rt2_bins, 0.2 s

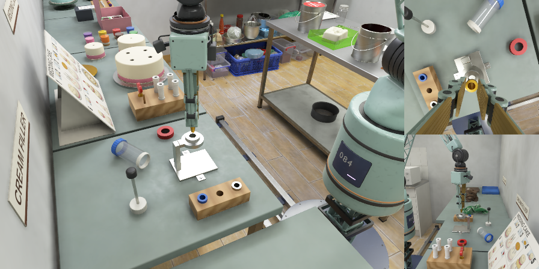R 629 -183 196, 0 1 -100, -46 -89 0, 25. Camera 870 420 652, -32 -71 -63, -91 41 1

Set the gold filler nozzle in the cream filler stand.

0 128 127 119 127 126 128 232
